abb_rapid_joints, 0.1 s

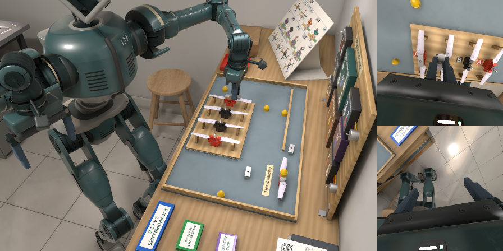R joints 131 78 -96 130 -60 110 -125, 280 -302 1059, 0 0 -100, 4 -100 0, 110. L joints 84 86 -85 126 89 -89 60, 333 361 886, 0 0 -100, 34 -94 0, 15. Torso joints 325. Base. Camera 910 -468 1589, -54 54 -65, 73 69 -3
T_ROB_R: MoveAbsJ [131.4,77.5,-95.9,130.0,-59.8,110.0,-124.9], vmax, fine, tool0;
T_ROB_R: g_MoveTo 110.0;
T_ROB_L: MoveAbsJ [84.0,86.4,-85.1,126.3,88.8,-89.5,59.9], vmax, fine, tool0;
T_ROB_L: g_MoveTo 14.7;
Set_torso [324.6];
Set_base [0.0,0.0,0.0];

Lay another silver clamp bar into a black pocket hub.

T_ROB_R: MoveAbsJ [131.2,77.7,-96.1,130.4,-60.1,109.7,-124.9], vmax, fine, tool0;
T_ROB_L: MoveAbsJ [82.1,84.6,-86.0,131.2,87.2,-87.8,71.7], vmax, fine, tool0;
T_ROB_L: g_MoveTo 0.0;
Set_torso [327.2];
Set_base [-0.2,0.1,0.0];
